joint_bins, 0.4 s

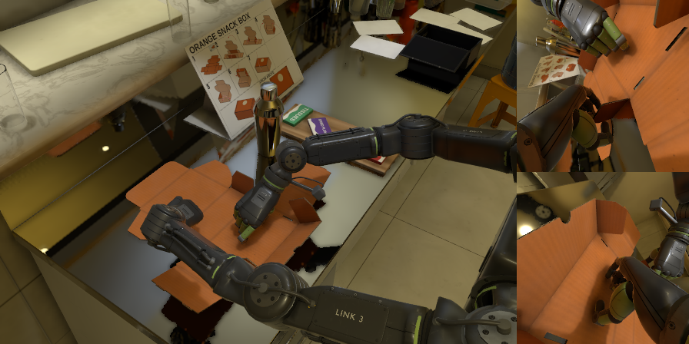R joints 66 18 -76 62 90 -50 -60, 584 -4 0, 25 1 -97, 2 100 2, 29, tips 14 16 107, 16 78 107, 6 44 74, -10 40 66, -22 39 60. L joints 72 10 -61 22 100 -56 -107, 710 116 35, 50 -2 -87, 4 100 0, 14, tips 17 -26 107, 17 -67 108, 6 -43 74, -10 -40 66, -21 -39 60. Torso joints 388. Base. Camera 115 620 911, 43 -60 -67, -82 -58 -1

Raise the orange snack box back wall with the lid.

128 128 128 128 128 128 128 89 128 128 128 128 128 128 128 128 128 128 128 128 128 128 128 128 128 128 128 128 128 128 14 128 128 128 129 132 128 128 128 128 128 128 128 128 128 128 128 128 128 128
